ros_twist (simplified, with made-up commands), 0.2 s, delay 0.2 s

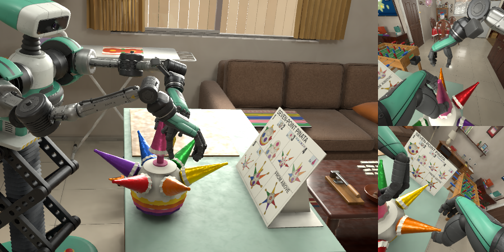R 703 -261 272, 0 0 -100, 89 46 0, 50, tips 15 14 125, 21 79 126, 4 80 125, -13 80 122, -28 82 109. L 601 -146 289, -32 -48 -82, -84 54 0, 26, tips 15 -23 124, 21 -62 125, 4 -65 125, -13 -58 122, -28 -85 109. Base. Camera 977 -1318 801, -22 90 -37, 96 27 7

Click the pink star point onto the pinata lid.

right_twist: {linear: {x: 0.000, y: 0.000, z: 0.000}, angular: {x: 0.00, y: 0.00, z: 0.00}}
right_gripper: {position: 0.050}
right_thumb: {thumb_x: 0.000, thumb_y: 0.000, thumb_z: 0.000}
right_index: {index_x: 0.000, index_y: 0.000, index_z: 0.000}
right_middle: {middle_x: 0.000, middle_y: 0.000, middle_z: 0.000}
right_ring: {ring_x: 0.000, ring_y: 0.000, ring_z: 0.000}
right_little: {little_x: 0.000, little_y: 0.000, little_z: 0.000}
left_twist: {linear: {x: -0.001, y: -0.001, z: -0.026}, angular: {x: -0.01, y: -0.05, z: 0.00}}
left_gripper: {position: 0.011}
left_thumb: {thumb_x: 0.000, thumb_y: 0.000, thumb_z: 0.000}
left_index: {index_x: 0.000, index_y: 0.000, index_z: 0.000}
left_middle: {middle_x: 0.000, middle_y: 0.000, middle_z: 0.000}
left_ring: {ring_x: 0.000, ring_y: 0.000, ring_z: 0.000}
left_little: {little_x: 0.000, little_y: 0.000, little_z: 0.000}
cmd_vel: {linear: {x: 0.000, y: 0.000}, angular: {z: 0.00}}
